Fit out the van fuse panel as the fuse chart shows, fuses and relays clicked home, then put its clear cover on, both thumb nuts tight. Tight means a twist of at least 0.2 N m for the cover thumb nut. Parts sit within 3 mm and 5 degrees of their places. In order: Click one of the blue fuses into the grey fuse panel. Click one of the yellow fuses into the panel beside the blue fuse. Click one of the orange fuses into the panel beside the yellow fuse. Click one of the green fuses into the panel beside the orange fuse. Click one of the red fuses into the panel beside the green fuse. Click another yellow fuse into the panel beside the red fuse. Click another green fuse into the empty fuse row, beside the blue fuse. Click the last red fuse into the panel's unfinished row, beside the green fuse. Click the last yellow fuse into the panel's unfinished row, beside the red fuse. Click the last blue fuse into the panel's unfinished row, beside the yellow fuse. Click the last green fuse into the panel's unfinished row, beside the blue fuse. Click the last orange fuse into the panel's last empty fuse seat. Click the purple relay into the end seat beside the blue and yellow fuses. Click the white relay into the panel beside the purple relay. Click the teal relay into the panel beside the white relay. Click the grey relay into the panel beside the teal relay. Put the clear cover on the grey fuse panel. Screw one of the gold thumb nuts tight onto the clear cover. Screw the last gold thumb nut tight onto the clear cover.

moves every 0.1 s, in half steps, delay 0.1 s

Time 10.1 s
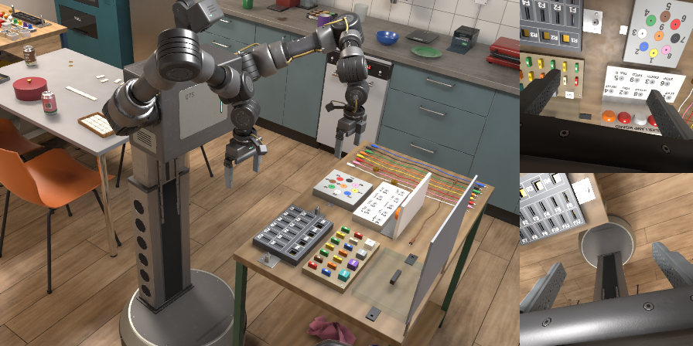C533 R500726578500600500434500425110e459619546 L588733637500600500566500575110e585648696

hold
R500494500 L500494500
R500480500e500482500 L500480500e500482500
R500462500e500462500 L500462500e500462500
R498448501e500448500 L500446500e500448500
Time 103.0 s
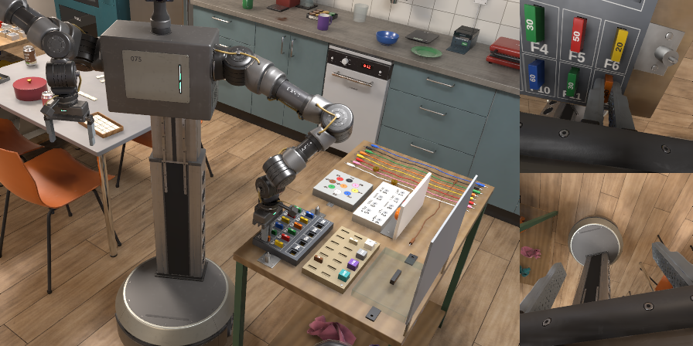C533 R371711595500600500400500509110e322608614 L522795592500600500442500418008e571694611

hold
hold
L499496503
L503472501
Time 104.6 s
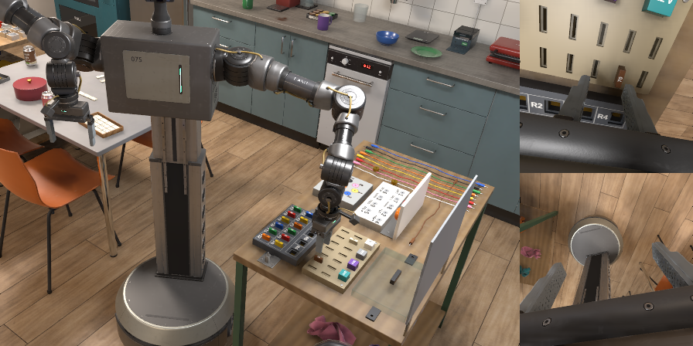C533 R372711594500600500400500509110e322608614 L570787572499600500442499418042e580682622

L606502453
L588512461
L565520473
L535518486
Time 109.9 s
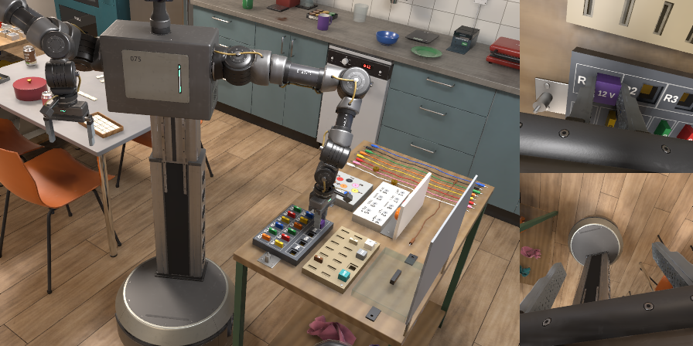C533 R371711594500600500400500509110e322608614 L570795613501600500442501419027e587676646

L500524500
hold
L500522500
L500514500
L500506500499500503515
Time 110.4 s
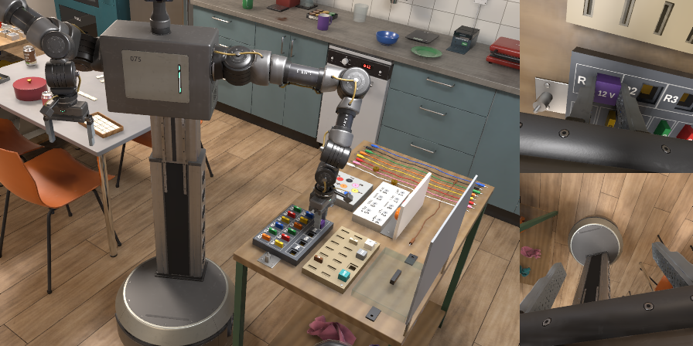C533 R371711594500600500400500509110e322608614 L570795613501600500442501419027e587677646

hold
L500504500
L500500500500500500500
L498492501
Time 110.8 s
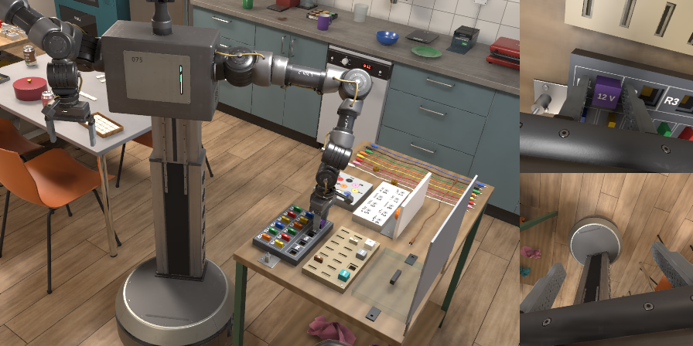C533 R372711594500600500400500509110e322608614 L570796613500600500442500418042e587677646

L499472498
L508454494
L537454476
L565470461
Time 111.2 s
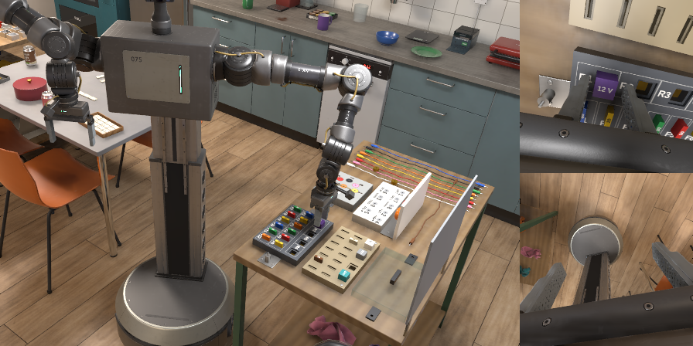C533 R372711594500600500400500509110e322608614 L572789611500600500442500418042e588674650

L587484447
L592494443
L594500439
L592502443
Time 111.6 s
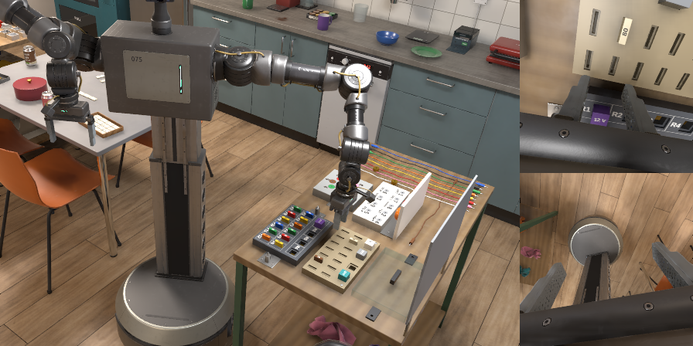C533 R372711594500600500400500509110e322608614 L589787601499600500442500418042e587675646

L594500442
L589502446
L573512455e481524438
L553520468
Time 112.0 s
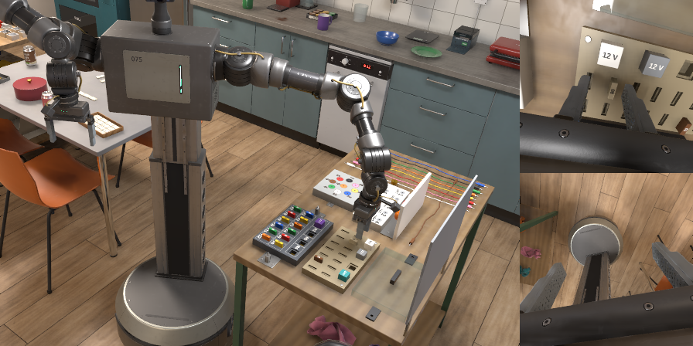C533 R372711594500600500400500509110e322608614 L606788591499600500442500418042e585680635

L530516480
hold
hold
hold
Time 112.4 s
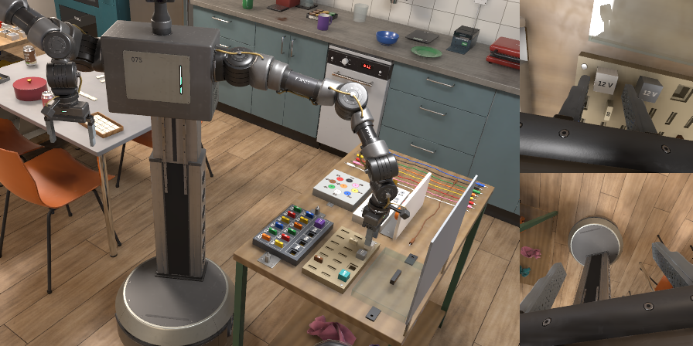C533 R372711594500600500400500509110e322608614 L610790588500600500442500418042e583682630

hold
hold
L500502500
hold
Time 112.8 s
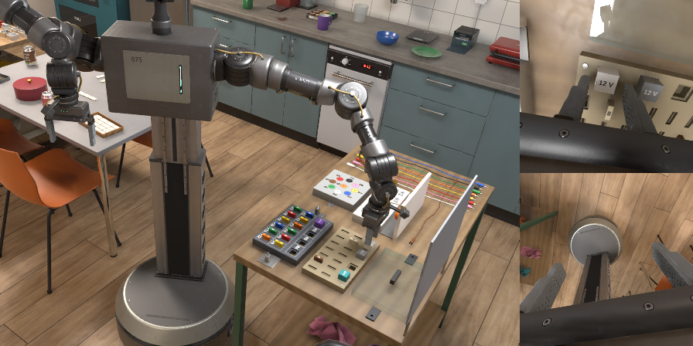C533 R372711594500600500400500509110e322608614 L610790588500600500442500418042e583682630

hold
hold
L499516503
L499532503
L499536503
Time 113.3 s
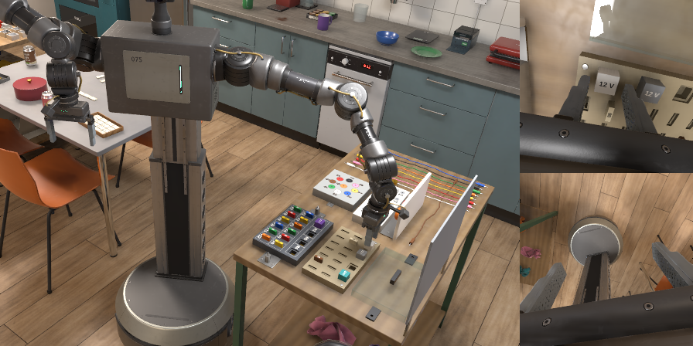C533 R372711594500600500400500509110e322608614 L610793589500600500442500419042e582684629

L500526500
L500514500
hold
hold
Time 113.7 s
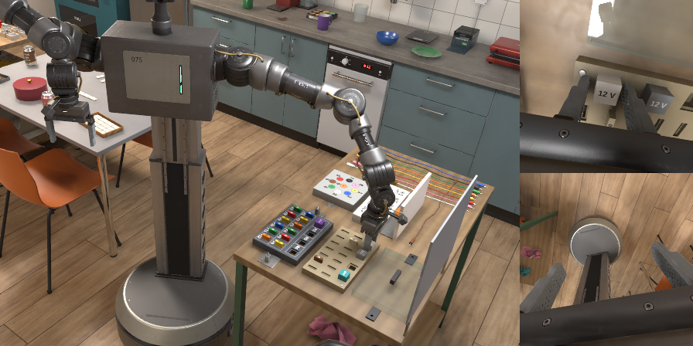C533 R372711594500600500400500509110e322608614 L610796589500600500442500418042e581686628

L498498501500500500460
L500498500500500500460
L500500500500500500460
L500500500500500500465
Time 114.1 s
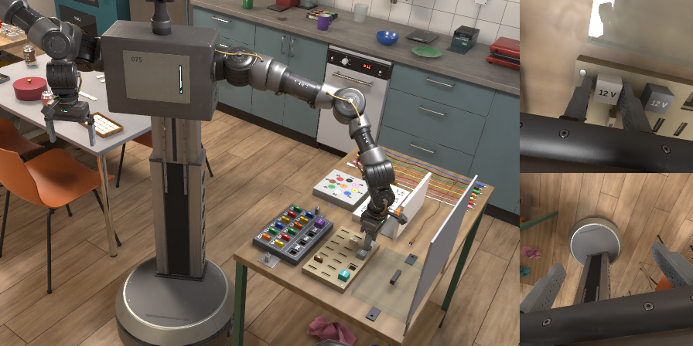C533 R372711594500600500400500509110e322608614 L610796589500600500442500419027e581686628

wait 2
L500496500
L500474500
L496450502
L476434506
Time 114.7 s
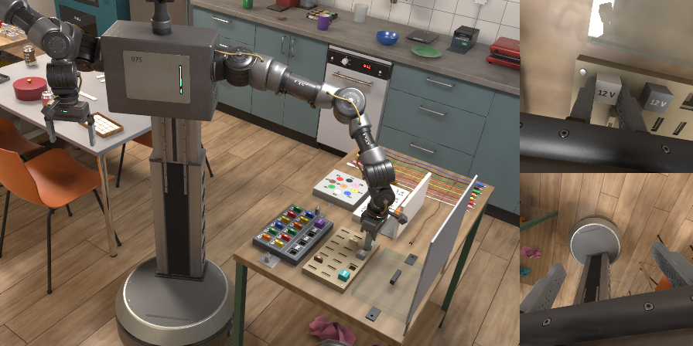C533 R372711594500600500400500509110e322608614 L610794589500600500442500418027e583683630

L451434514
L424456522
L406480527
L394496526
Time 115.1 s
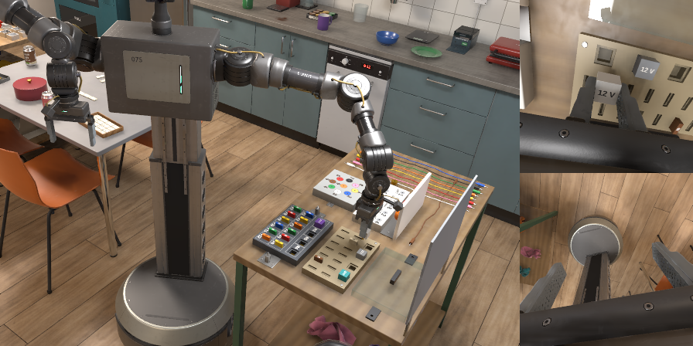C533 R372711594500600500400500509110e322608614 L602784591500600500442500418027e586677638

L392500527
L392502527
L393502529
L396504530
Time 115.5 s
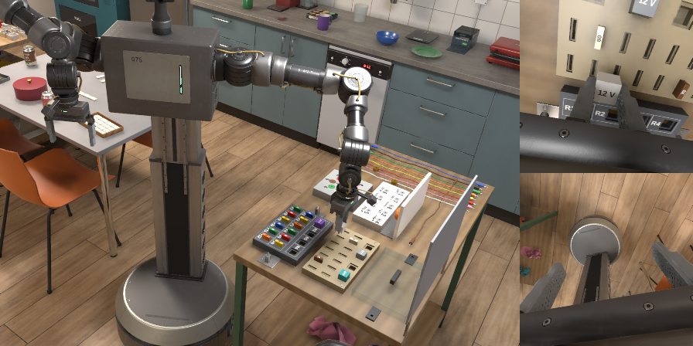C533 R372711594500600500400500509110e322608614 L582783596500600500442500418027e587675644

L401508527
L427526520
L456540512
L482532505
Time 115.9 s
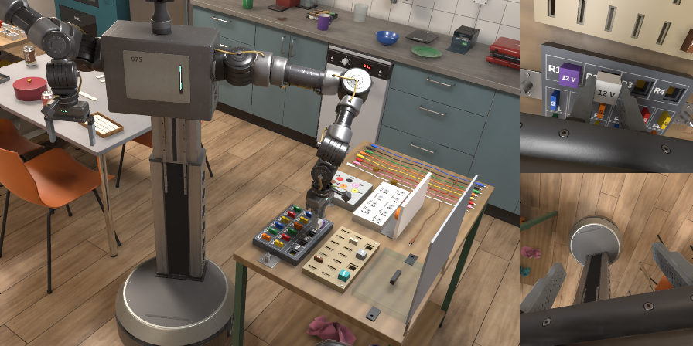C533 R372711594500600500400500509110e322608614 L562786601500600500442500418027e586678641

L496514500
hold
hold
hold
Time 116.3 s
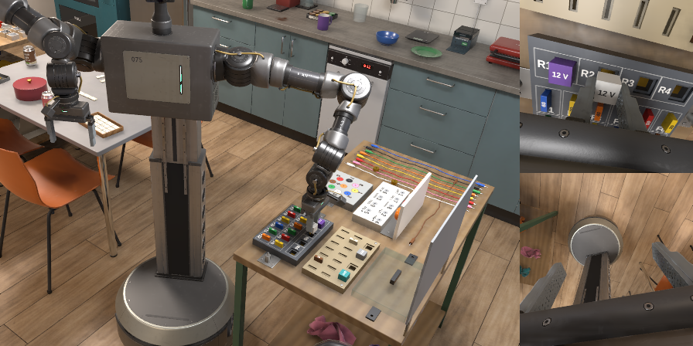C533 R372711594500600500400500509110e322608614 L561789601500600500442500418027e586679640

hold
L500510500
L499520498499500498500
L498526501
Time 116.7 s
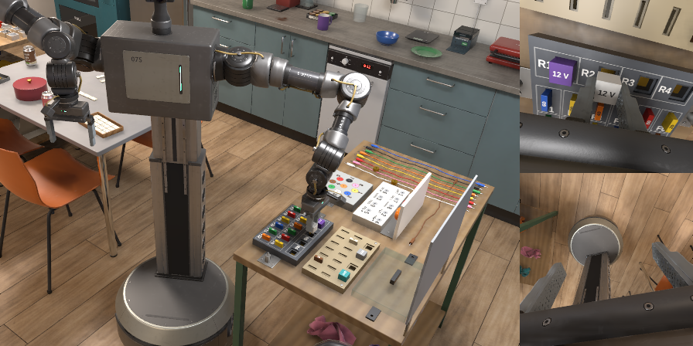C533 R372711594500600500400500509110e322608614 L561790601500600500442500418027e586679639

L499524498
L500522500
L500524500
L500528500e495506482
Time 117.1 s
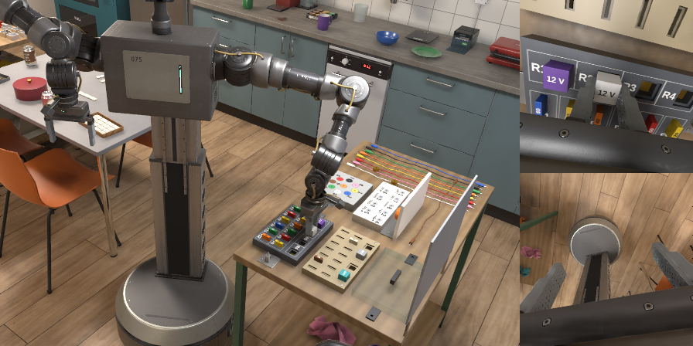C533 R372711594500600500400500509110e322608614 L561793601501600500442500418027e585680637

L500534500
hold
L500532500
hold
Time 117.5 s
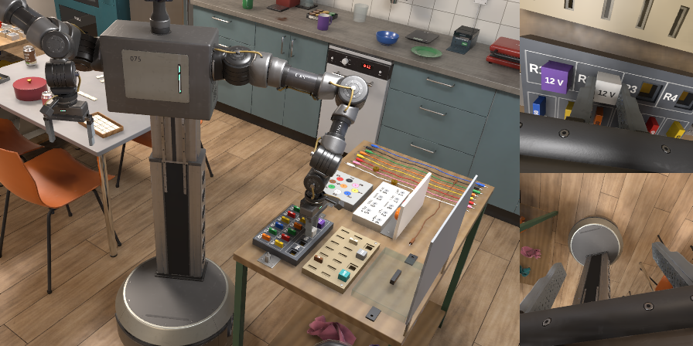C533 R371711595500600500400500509110e322608614 L561794601502600499442500418027e585680636

hold
hold
L500516500
L500506500502502504515
L500504500
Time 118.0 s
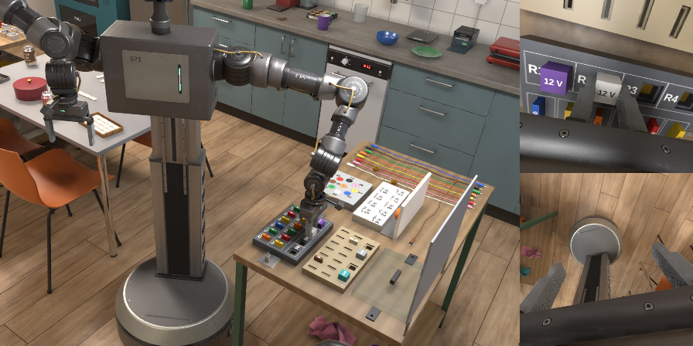C533 R371711594500600500400500509110e322608614 L561795601501600500442500418027e585681636

hold
hold
L498492501
L500470496
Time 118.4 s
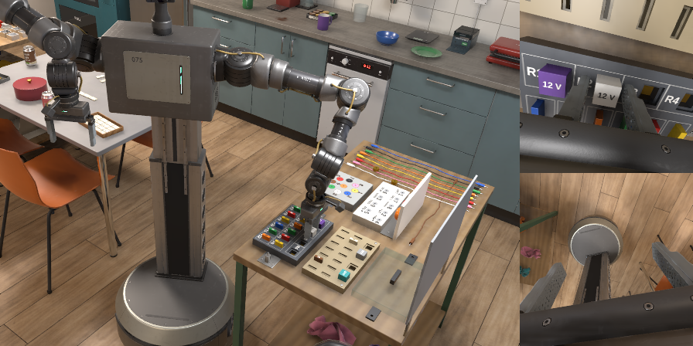C533 R372711594500600500400500509110e322608614 L561795601500600500442500419042e585681636

L507448483
L521452450
L536470413
L544490391
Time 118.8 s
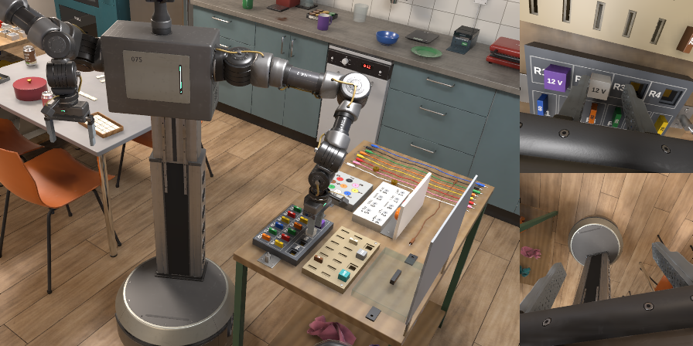C533 R372711594500600500400500509110e322608614 L564787595500600500442500419042e586678638

L546498385
L547500383
L548498385
L547498387
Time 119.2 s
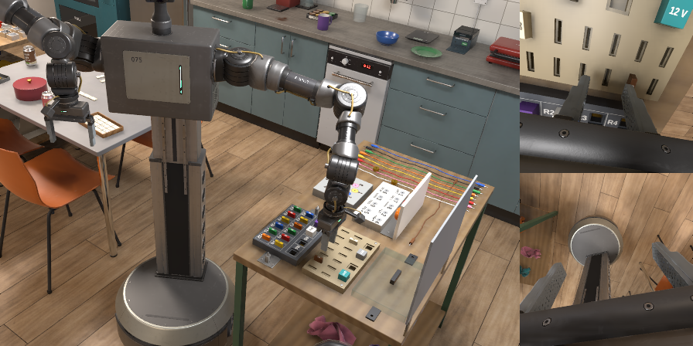C533 R372711594500600500400500509110e322608614 L573787573499600500442500419042e581681625

L546502390
L537512408
L528520429
L516518462
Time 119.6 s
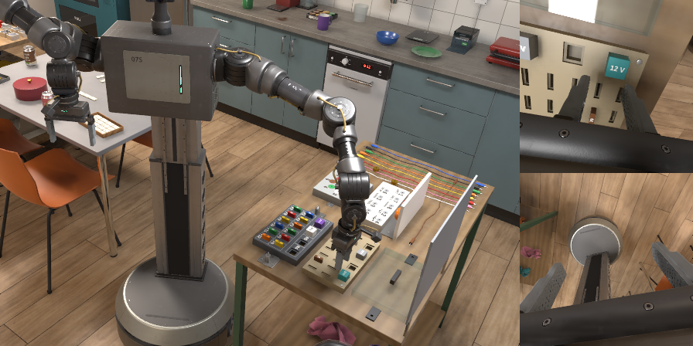C533 R372711594500600500400500509110e322608614 L582788553499600500442500419042e568688604

L508508485
hold
hold
hold
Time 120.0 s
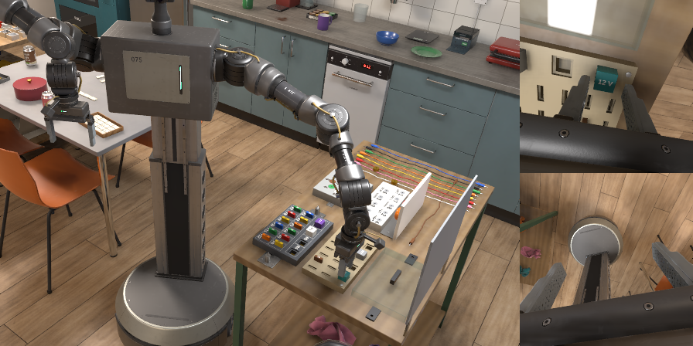C533 R372711594500600500400500509110e322608614 L583789551500600500442500419042e566689601

hold
L502520499
L502536499500498500500
L501540502
